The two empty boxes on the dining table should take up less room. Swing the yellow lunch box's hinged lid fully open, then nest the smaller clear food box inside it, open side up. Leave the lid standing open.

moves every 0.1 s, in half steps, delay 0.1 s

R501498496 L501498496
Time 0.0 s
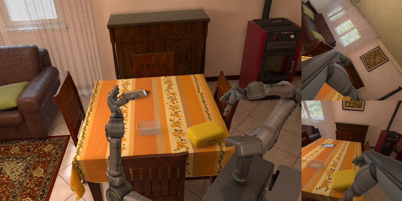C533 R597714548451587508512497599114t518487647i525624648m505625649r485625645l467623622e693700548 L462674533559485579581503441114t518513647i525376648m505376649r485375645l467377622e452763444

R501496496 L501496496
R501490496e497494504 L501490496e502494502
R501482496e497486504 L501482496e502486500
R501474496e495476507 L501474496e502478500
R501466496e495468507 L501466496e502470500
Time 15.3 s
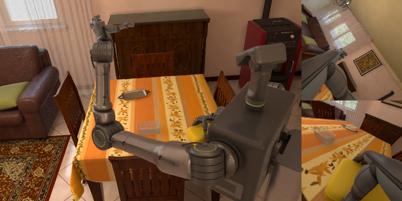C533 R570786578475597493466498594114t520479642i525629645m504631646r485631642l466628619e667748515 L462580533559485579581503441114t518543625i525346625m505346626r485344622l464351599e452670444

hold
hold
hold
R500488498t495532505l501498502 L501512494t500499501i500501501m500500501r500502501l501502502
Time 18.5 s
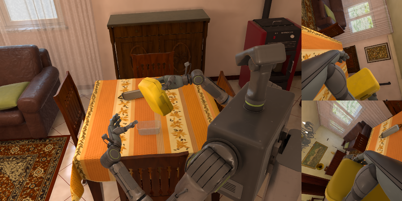C533 R497685563418502443446527580114t518479643i525630646m505631646r485632642l467628619e616736554 L462701513566471570564472428114t518531636i525358636m505357637r485357633l466360609e497751402

R423492381482500523500
R430500385484498520500 L510494504
R437504392485498516500 L518490515
R452504413490498512500 L530484527
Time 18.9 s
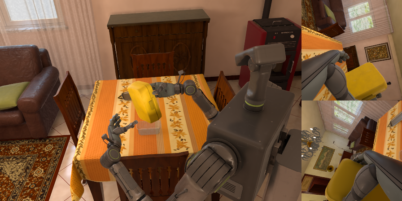C533 R485684545419486444442527577114t518479643i525630646m504631646r485632642l467628619e596749530 L462701513566471570564472428114t518531636i525358636m505357637r485357633l466360609e498751403

R464504435492500509500 L538480537
R482502462495500505500t497527504l499495503 L545478544
R493500483 L547478547
L544480542
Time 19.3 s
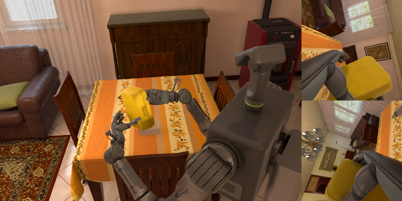C533 R479684535419480444441528576114t518479643i525630646m504631646r485632642l467628619e589752516 L468698519566471570564472428114t518531636i525358636m505357637r485357633l466360609e503751411

L537484535
Ri500480505r502488503l499497502 L525488522
hold
hold
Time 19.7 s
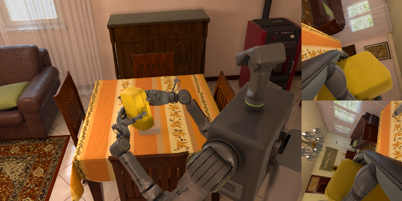C533 R479684536419480444441528576114t518479643i525630646m504631646r485632642l467628619e589752516 L473696525565471570564472429114t518531636i525358636m505357637r485357633l466359608e507750416

Rt496526504l499494504 Ll501501501
hold
hold
Rr501488503l499493504 L502498500i500503503m500503503r500502502l500499500
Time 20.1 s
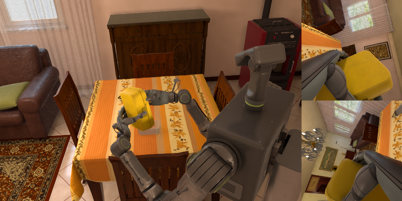C533 R479684535419480444441528576114t518479643i525629646m505631646r485631642l467628619e589752517 L473696525566472570564472429114t518532636i525358636m505357637r485357633l466359608e507750416

L502498502502500498500i500505504m500505504r500504504
Li500506504m500505504r500505504
Rl499495503 Li500502501m500506504r500506504
Rt496526504l499497502 L502498500m500506503r500506504
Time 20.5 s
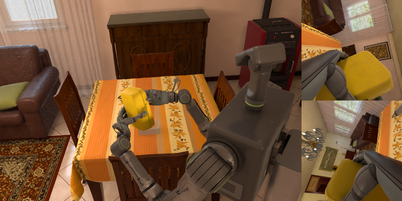C533 R479684536419480444441528576114t518479643i525629646m505631646r485631642l467628619e589752517 L473696525565471570564472429114t518532636i525361640m505362641r485361637l466359608e507750416

Li500502501m500501500r500502502l500501501
Rl499495503 Lt500494503i500505503m500501500r500501500
Li500505502r500502501l500501501
Lm500502500l500501501
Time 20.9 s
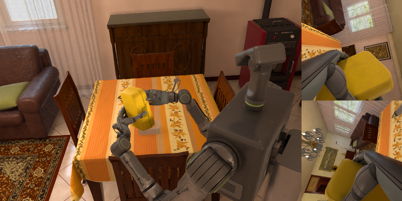C533 R479684536419480444441528576114t519479643i525629646m505631646r485631642l467628619e589752516 L472696525565471570564472429114t518529637i525362640m505364642r485363638l466360609e507750416

Rl498497502 Lr500502501l500501501
Lm500502500r500503501
Ll500501501
hold
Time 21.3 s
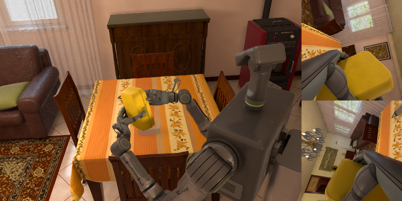C533 R479684536419480444441528576114t519479643i525629646m505631646r485631642l467628619e589752517 L472696525565471570564472429114t518526639i525364640m505364642r485364639l466361610e507750416

hold
Rt495525504r501487504 Lt500501500m500502501r500501500l500501501
hold
hold
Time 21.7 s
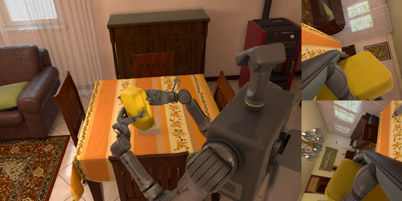C533 R479684536419480444441528576114t519479643i525629646m505631646r485631642l467628619e589752517 L472696525565471570564472429114t518526639i525364641m505364642r485364638l466361610e507750416

hold
hold
hold
Rt494524504m502487502r501486504l499496502 L502496498t498500500i500502501m500501500r500501500
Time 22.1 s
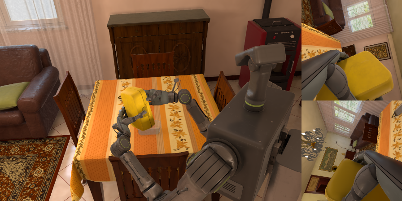C533 R479684536419480444441528576114t519479643i525629646m505631646r485631642l466628619e589752517 L472696525565471570564472429114t518527639i525364641m505365643r485364638l466361610e507750416

L500498498500500498500t500499500i500500501m500500501r500500501l500499500
L499498496t500501500i500499500m500499500r500499500
L495498495500498498500t497501499i500500499m500499499r500499499l500499499
L493498495t499502498i500500498m500499498r500499498
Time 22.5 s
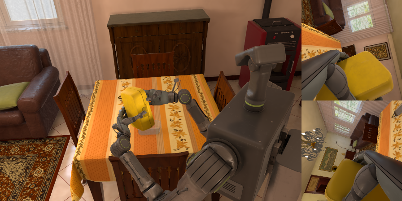C533 R479684536419480444441528576114t518478643i525629646m505630646r485631643l467627619e589752516 L472696525565470570564472429114t517527639i525362640m505364643r485363638l467361610e507751416

L493500495500498498500t500502498i500499498m500498498r500498498l499498498
L495500495500498498500t501505498i500495497m500496497r500496497l499496496
Rt497524504i500482505m501488502r501485504l499496503 L497502495t502506497i500497498
Li500498499
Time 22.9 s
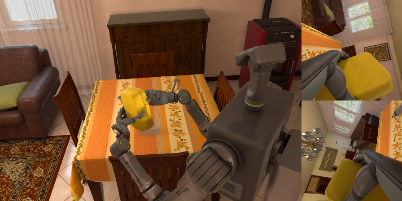C533 R479684535419480445441528576114t516478643i525629646m505631646r485631643l466628619e588752516 L471696525564470571565472429114t516532636i525360637m505360640r485360635l466358607e507751415

L498500498l500501500
Lt501499500l501502502
Rt498524504r501484504l499493504
Ll501503503
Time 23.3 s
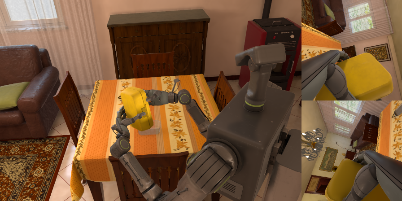C533 R479684536419480445441527576114t517479643i525629646m505631646r485631643l466628619e588752516 L471696524563470571565472430114t518537632i525359637m505359639r485359634l466358607e507751415

Lt500496502l500501501
R503496494498498502500t499524504i499481504l499496503 Lt500498501i500503503m500504503r500503503l500501501
Li500504504m500505504r500505504l500503503
Rl500494503 Li500505504m500505504r500505504
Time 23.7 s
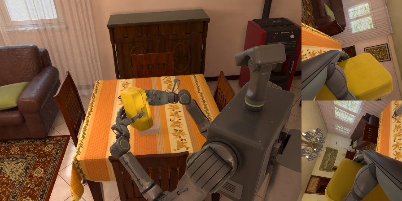C533 R479684536419480445441527576114t518479643i525629646m505631646r485631643l466627620e589752515 L471696524563470571565472430114t518538632i525360639m505361641r485360636l466360609e507751415

Rl500493504 Li500506504m500505503r500506504l500504503
Li500507504m500506503r500506504l500499499
Rl499496503 Li500506503m500506503r500501500
Rl499495503 Lt499492505i500503501m500501500r500503501l500499499
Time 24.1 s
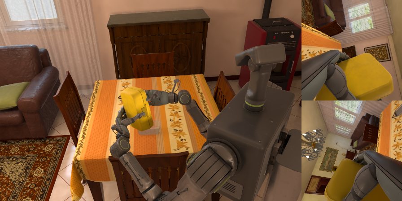C533 R479684535419480445441527576114t518478643i525629646m505630647r485630643l466627620e589752515 L470696524563470571565472430114t519539631i525366643m505367645r485366640l466362611e507751415

Ll500499499
Rm500488502l500494504 Lr500501500
Li500504502m500503501r500502501l500498499
Lt498500500
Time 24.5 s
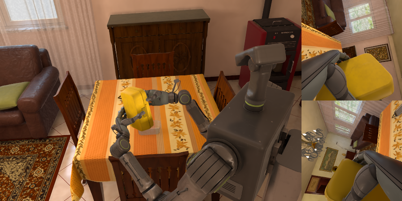C533 R479684535419480445441527576114t518478642i524628646m505630647r485630643l466627620e589752515 L470696524563470571565471430114t520531637i525367643m505367644r485366640l466360609e507751415

Rl500493504 Lr500502501
Lt498501500r500503501l500501501
R501496496 Ll500501501
Ll500501501
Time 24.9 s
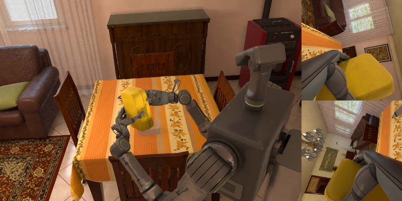C533 R479684535419480445441527576114t519478642i524628646m504630647r485630643l467626621e589752515 L470696524563470572566471430114t519532636i525368644m505368645r485367641l467361610e507751415

hold
hold
hold
Ll500501501
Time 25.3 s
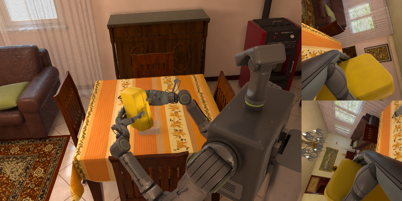C533 R479684536419480445441527576114t519478642i524628646m504630647r485630643l467625621e589752515 L470697524563470572566471430114t519532636i525368644m505368645r485367641l467362611e507751415

hold
hold
Rt496524504m501489501l499495503
Lm500503501l500501501
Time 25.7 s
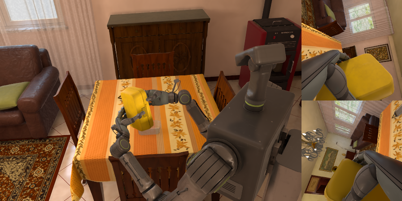C533 R479684536419480445441527576114t519478642i524628646m504630647r485630643l467625621e589752515 L470697524563470572566471430114t519532636i525368644m505368645r485367641l467363612e507751415

hold
hold
L502498498504504501500
L501498496
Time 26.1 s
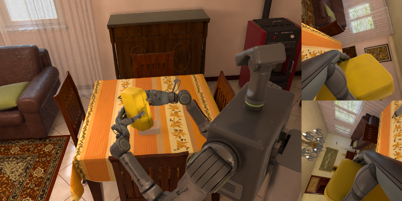C533 R479684536419480445441527576114t519478642i524628646m504630647r485630643l466626621e589752515 L470697524563470572566471430114t519532636i525368644m505368645r485367641l467363612e507751415

L499498496506508501500i500504501r501503501l500502501
L497498493
L497498493504510501500t498497501i500505502m500504502
L499496494504508501500m501504501r500502501l500498499
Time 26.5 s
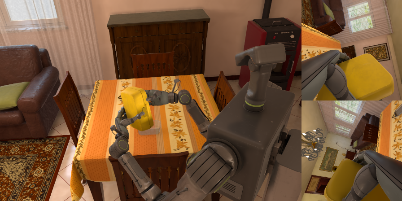C533 R479684535419480445441527576114t519478642i524628646m504630647r485629643l466625621e589752516 L470697524565469569564473428114t519532636i525370644m505369645r486369641l467366614e504750414

Lt499497501i500504502m501504501r499500500
Rt493525504l500496502 L503496496t499496501i500505502m500505501
Lt500496502i500506503m500505502l500501501
Lt500495502i500508503m500506502
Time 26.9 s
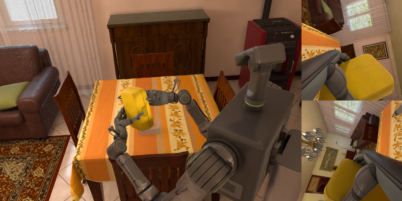C533 R479684535420479444441528576114t520478642i524628646m504629647r485629644l466625621e589752516 L469697523567468567562473426114t518527638i525371646m505371646r485370641l467364613e503750414

Lt500495502i500510503m500507502l500501501
Rt491525504i501482505 Lt499495502m500508502l500502501
Lt499495502i499511504m500509502
Li499512504r500501500
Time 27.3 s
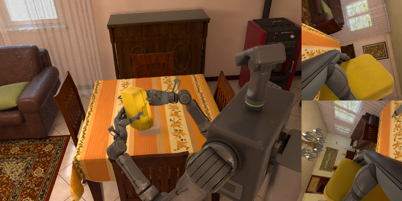C533 R479684535419479445441528576114t520478642i525628646m504629647r485629644l467624621e589752516 L469697523567468567562474426114t519525640i526372646m505371647r485370641l467366614e503750413

Lt499494502m500510502l499499500
hold
Lt499492502i499514504
Rt490525504m502490501l500498502
